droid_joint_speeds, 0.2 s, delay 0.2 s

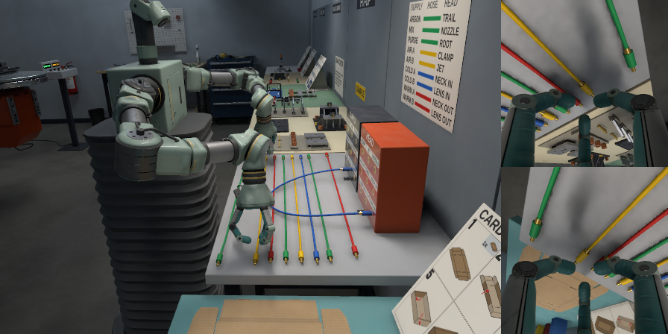R joints 64 73 -77 115 101 -114 75, 399 -466 46, 3 -30 -95, 100 10 0, 30, tips 0 -23 133, 20 12 132, -20 12 133. L joints 82 46 -100 125 113 -121 116, 398 268 47, 3 31 -95, -99 10 0, 30, tips 0 23 133, 20 -12 132, -20 -11 132. Torso joints 395. Camera 464 -1283 553, -8 93 -35, 100 7 -5

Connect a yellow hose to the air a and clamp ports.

[-0.09, -0.03, -0.01, -0.06, -0.13, 0.12, -0.05, 0.93, 0.000, 0.030, 0.000, -0.025, -0.015, 0.000, 0.025, -0.015, 0.000, -0.11, -0.01, 0.00, -0.06, -0.14, 0.06, -0.05, 0.93, 0.000, -0.030, 0.000, -0.025, 0.015, 0.000, 0.025, 0.015, 0.000, 0.000]
